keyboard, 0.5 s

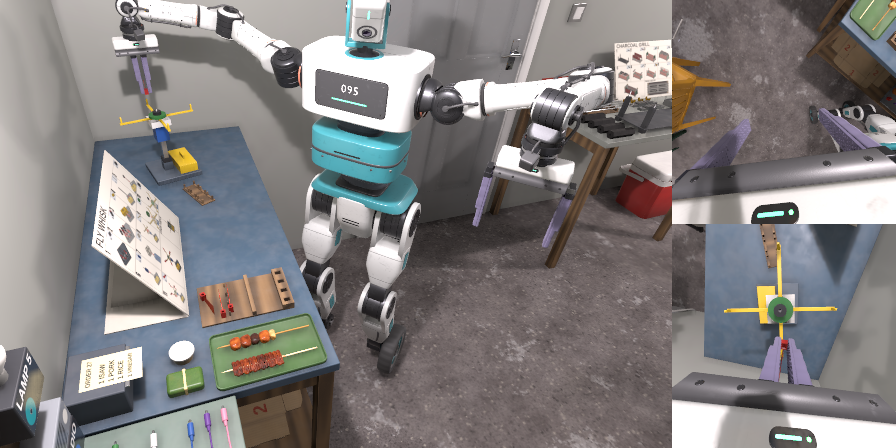R -610 577 1465, 0 100 2, -91 1 -42, 12. L 385 546 723, 0 100 0, -89 0 45, 128. Base. Camera 871, 3 60 80, 100 -5 0

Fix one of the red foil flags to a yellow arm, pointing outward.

R> a23 f27 w47 q8 x3
